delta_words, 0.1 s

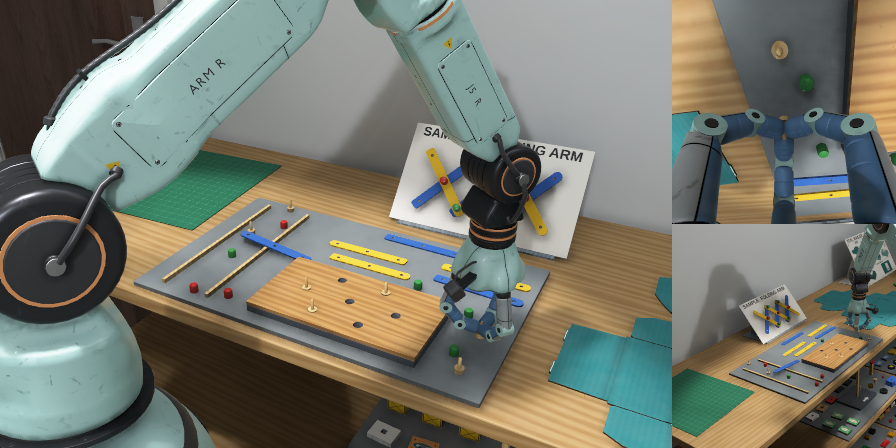R 194 580 754, 0 100 0, -35 0 94, 1, tips 0 -8 132, 8 4 132, -8 4 132. Base. Camera 618, -1 47 88, 100 1 0

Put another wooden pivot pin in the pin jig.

R left 35 up 14 away 16 tipaway 0 close 1t500502499i496498497m503498497 B500500500
